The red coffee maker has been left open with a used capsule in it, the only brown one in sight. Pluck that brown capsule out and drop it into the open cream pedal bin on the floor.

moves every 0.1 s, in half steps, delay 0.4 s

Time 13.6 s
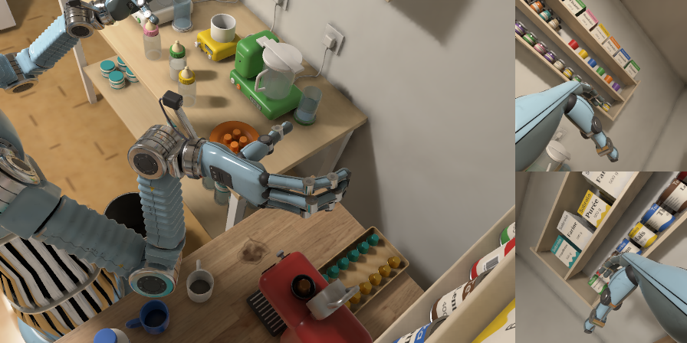C556 R534618335584491553550476417108t516523626i525655627m507655627r489656622l472656603e474704321 L468651468580498441447543427108t516477626i525345627m507345627r489344622l472344603e358722465

hold
R500496500e502502520 L500496500
R498484500e501500554 L498484500e508492490
R498470500e499488576 L498470500e512482482
R498458500e499472578 L498458500e512470482
R498450500e501458576 L498450500e514464488
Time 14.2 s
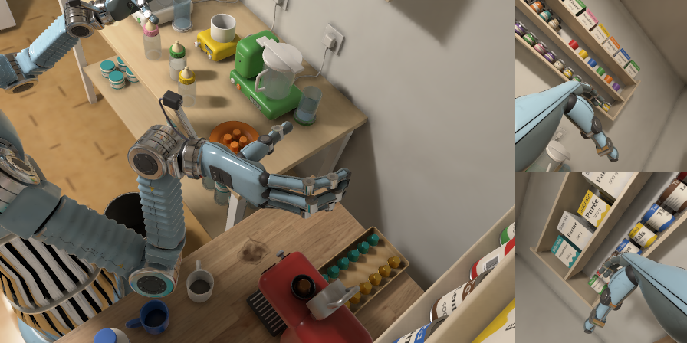C556 R534617335584491553550476417108t516523626i525655627m507655627r489656622l472656603e475704323 L468651468580498441447543427108t516477626i525345627m507345627r489344622l472344603e358722465

R500452500e499456564 L500452500e512464490
R500456500e497456550 L500456500e510464490
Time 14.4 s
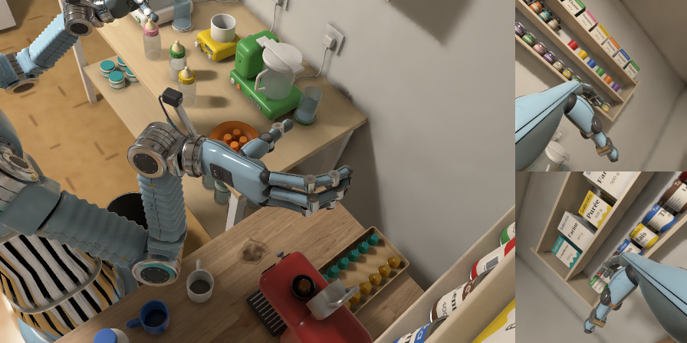C556 R534614335584491553550475417108t516523626i525655627m507655627r489656622l472656603e475703331 L468648468580498440447543427108t516477626i525345627m507345627r489344622l472344603e359720463

R500458500e495458542 L500458500e508464492
R498460500e493460538 L500460498e506464492
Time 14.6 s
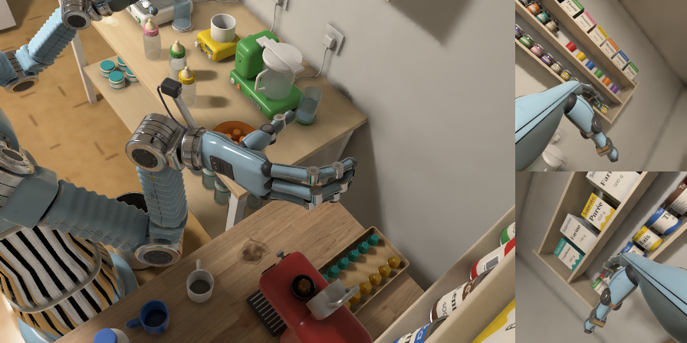C556 R534608335584491553550475417108t516523626i525655627m507655627r489656622l472656603e475698340 L468642468580498441447543427108t516477626i525345627m507345627r489344622l472344603e361716461

R498462500e491460536 L500462500e504464492
R500460500e493456538 L498460500e504464492
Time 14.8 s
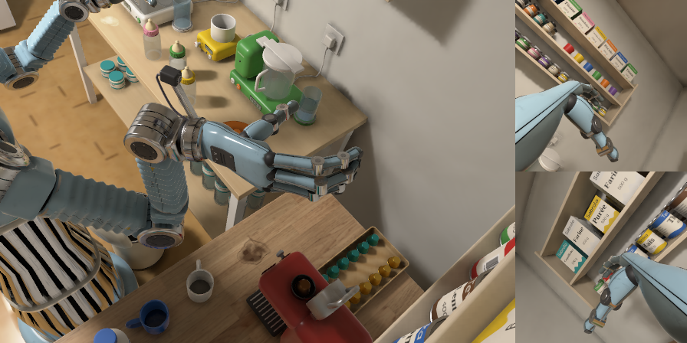C556 R534603336584491553550475417108t516523626i525655627m507655627r489656622l472656603e475693345 L468637468580498441447543427108t516477626i525345627m507345627r489344622l472344603e362712460

R500460500e493456538 L498460500e506464492
R500460500e493454538 L500460500e506466490
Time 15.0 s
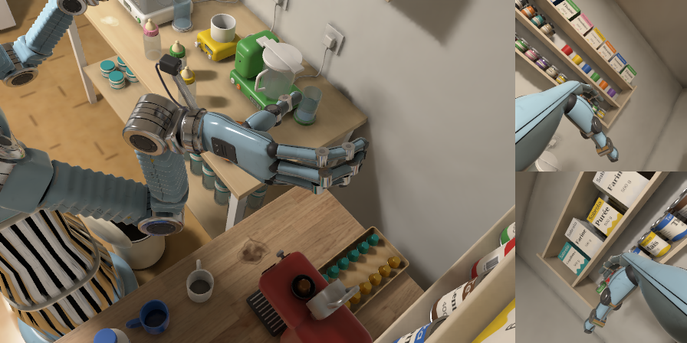C556 R534599335584491553550475417108t516523626i525655627m507655627r489656622l472656603e474689349 L468632468580498441447543427108t516477626i525345627m507345627r489344622l472344603e363708460

R500462500e491454542 L500462500e506466490
R498468500e487456544 L498468500e502468488
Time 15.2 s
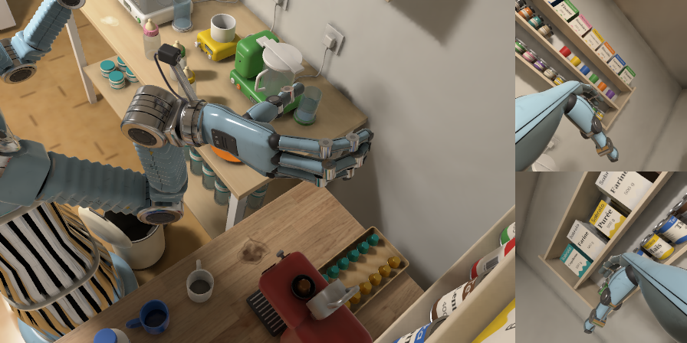C556 R534594336584491553550475417108t516523626i525655627m507655627r489656622l472656603e474684354 L468628468580498440447543427108t516477626i525345627m507345627r489344622l472344603e363704459

R498478500e481468542 L498480500e498476486
Re485482532 Le500490488
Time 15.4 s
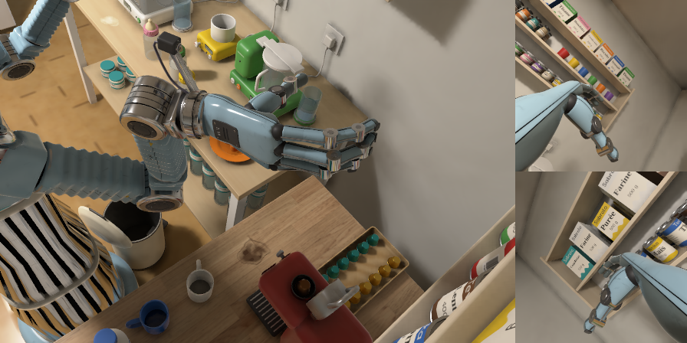C556 R534590336584491553550475417108t516523626i525655627m507655627r489656622l472656603e473679358 L468624468580498440447543427108t516477626i525345627m507345627r489344622l472344603e364700458

hold
hold
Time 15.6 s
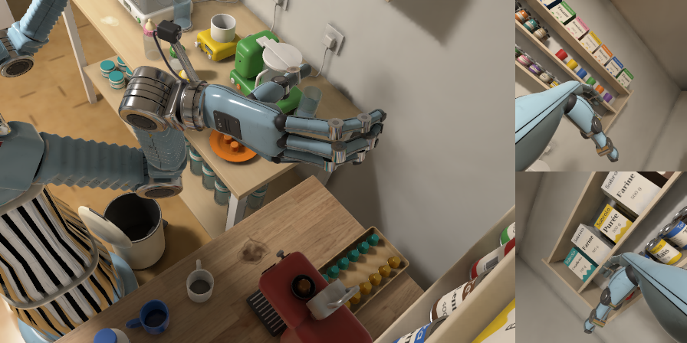C556 R534586336584491553550475417108t516523626i525655627m507655627r489656622l472656603e472674363 L468620468580498441447543427108t516477626i525345627m507345627r489344622l472344603e364696457

hold
hold
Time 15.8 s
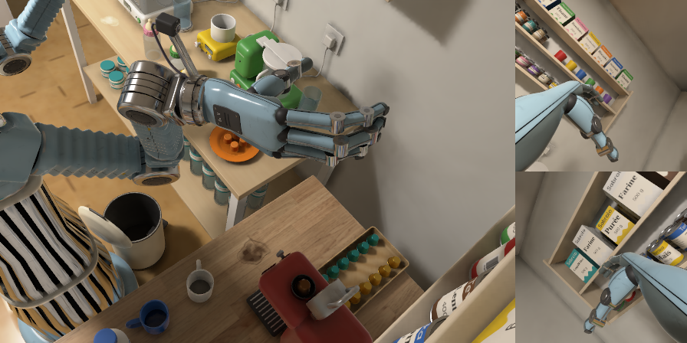C556 R534585336584491553550475417108t516523626i525655627m507655627r489656622l472656603e470671366 L468619468580498441447544427108t516477626i525345627m507345627r489344622l472344603e364695455

R498498500
Ri498500500m499488502r500496501 L500498500
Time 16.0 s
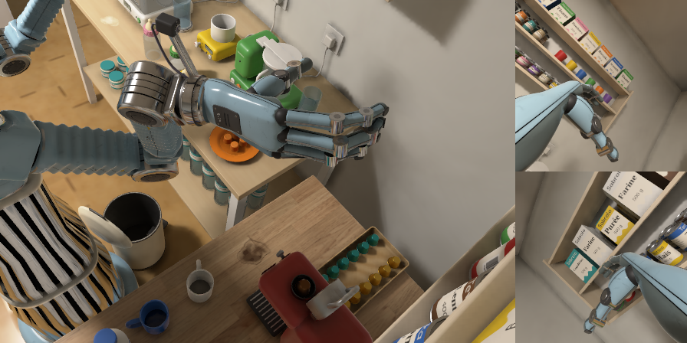C556 R534585336584491553550475417108t516523626i525655627m507655627r489656622l472656603e470671366 L468619468580498441447543427108t516477626i525345627m507345627r489344622l472344603e364695455

Ri495500500m498454497r499466504l501485510
Ri493500500m499429478r500426486l505444515
Ri493500500m501433462r501418459l508413490
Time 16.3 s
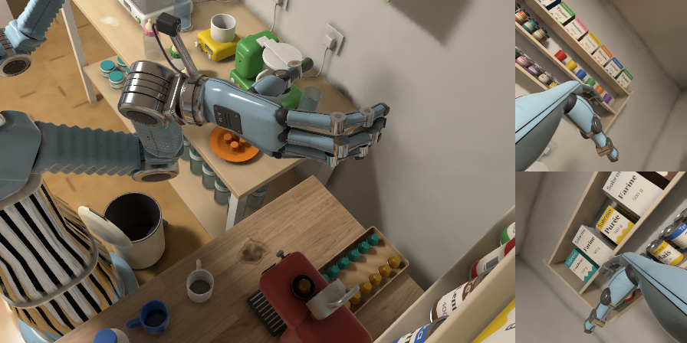C556 R534585336584491553550476417108t516523626i525655627m507655627r489656622l472656603e470671367 L468619468580498441447543427108t516477626i525345627m507345627r489344622l472344603e364695455

Ri496500500m502459459r502445452l507425456
Rr501478463l502460449
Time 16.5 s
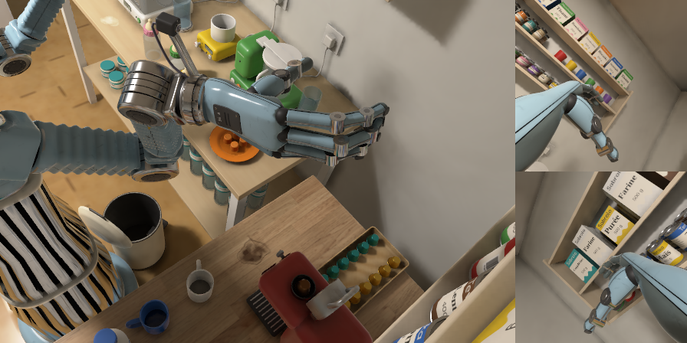C556 R534585336584491553550476417108t516523626i523655627m505639629r488647625l472653605e470671367 L468619468580498441447543427108t516477626i525345627m507345627r489344622l472344603e364695455

Rr501495488l501491470
Rt500500499m500498496r501499497l501499488
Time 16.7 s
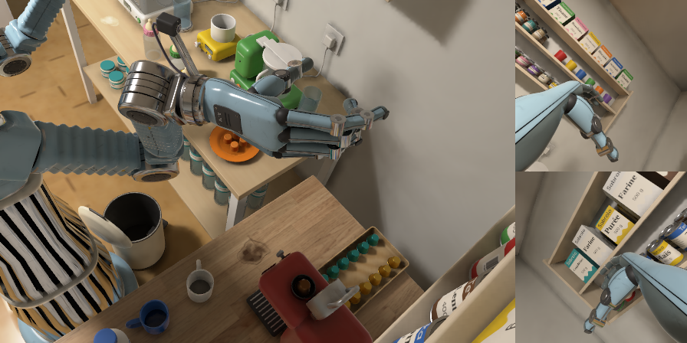C556 R534585336584491553550476417081t516523626i518655627m505586608r488585610l477600617e470671367 L468619468580498441447543427108t516477626i525345627m507345627r489344622l472344603e364695455

Rt500499499r501499497l501500494
R500506500494498502500t500509501i500489500r500500496
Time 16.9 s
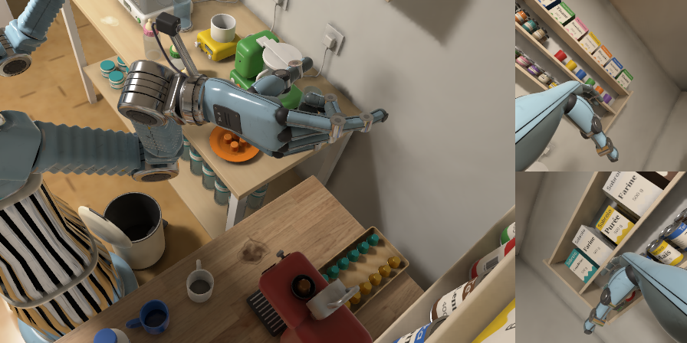C556 R534585336584491553550476417075t516522626i516655627m507571585r490565579l479561576e470671367 L468619468580498441447543427108t516477626i525345627m507345627r489344622l472344603e364695455

R498520500484494504500t500510500i500488500
R498534498474492506500t500510500i500488500
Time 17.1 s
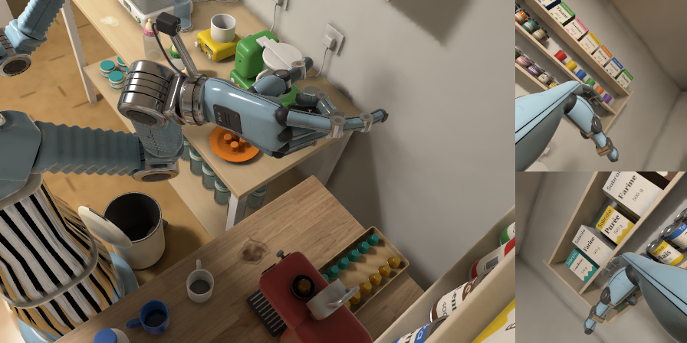C556 R534585336584491553550476417073t516523627i516655627m507569583r490563576l479560567e470671367 L468619468580498441447543427108t516477626i525345627m507345627r489344622l472344603e364695455

R500542496470490508500t500513500i500488500l501500500
R500544496468488509500t500509500i500488500
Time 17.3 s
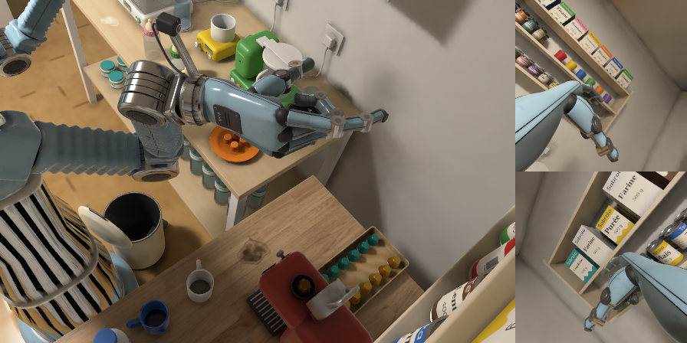C556 R534586336584493554551474418068t516526627i516653627m507569581r491563573l479560563e470672366 L468619468580498441447543427108t516477626i525345627m507345627r489344622l472344603e364695455

R500542500466488509500i500488500
R500544500466490509500i500488500
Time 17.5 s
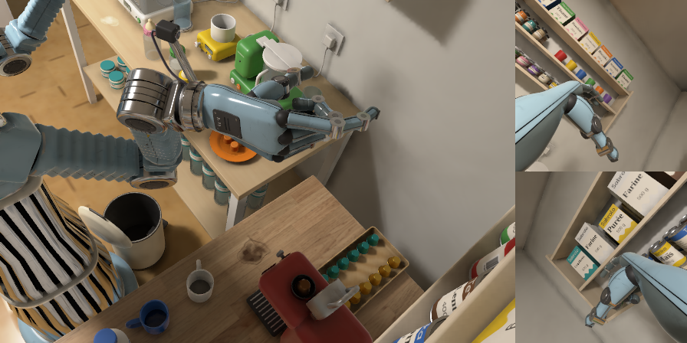C556 R534590336582500557554468422055t516534627i516644627m507569581r490563572l479561563e469676360 L468619468580498441447543427108t516477626i525345627m507345627r489344622l472344603e364695455

R500544500466488507500t500504498i500488500
R500544498468488507500t500508500i500488500
